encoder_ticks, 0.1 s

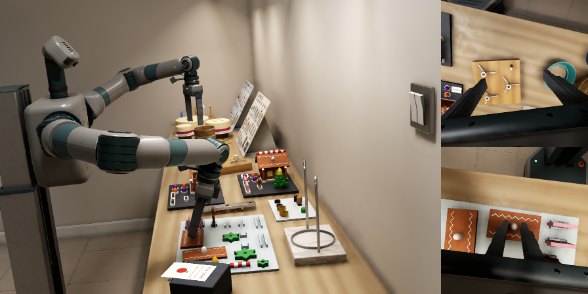R joints 97 64 -109 108 -76 90 -131, 461 -395 38, -34 4 -94, 11 99 0, 29. L joints 115 65 -101 101 -78 99 -129, 553 450 226, 0 0 -100, -28 96 0, 128. Torso joints 609. Base. Camera 411 -1873 643, 10 97 -23, 99 -13 -8
3148,2773,813,3278,1185,3073,553,29,3354,2793,897,3195,1163,3177,586,128,609,0,0,2048

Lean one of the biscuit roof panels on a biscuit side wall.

3140,2776,811,3284,1178,3064,555,29,3354,2793,897,3195,1163,3177,586,128,609,0,0,2048
